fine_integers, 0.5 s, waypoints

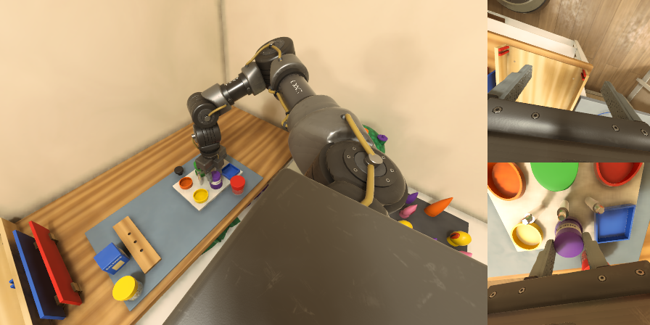R 455 -366 884, 0 0 -100, -1 -100 0, 43. L 334 476 1081, 0 0 -100, 0 100 0, 110. Base. Head -54 48. Camera 97 -64 1457, 39 -55 -74, -81 -58 0
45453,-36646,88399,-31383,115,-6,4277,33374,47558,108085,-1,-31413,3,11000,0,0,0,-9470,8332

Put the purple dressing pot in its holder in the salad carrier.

45465,-36634,88243,-31385,117,-12,5279,33361,47584,108076,-1,-31415,3,11000,-4,0,-1,-9462,8333
